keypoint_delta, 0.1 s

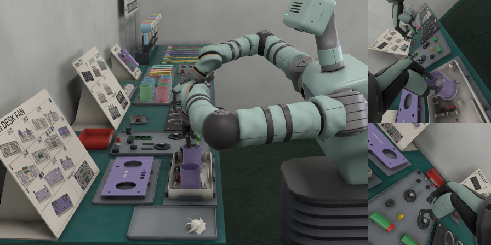R -14 487 1753, 0 100 0, -100 0 4, 15, tips 13 20 104, 13 59 105, 5 37 62. L 12 537 1522, 2 100 0, 30 0 -95, 12, tips 13 -22 105, 13 -57 105, 6 -37 59. Base. Camera 618, 0 29 96, 100 1 0

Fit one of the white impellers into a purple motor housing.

R500500500504500499495500500t500500500i500500500m500500499 L500500500502500493498501507t500503500i500496500m500500501 B500500500
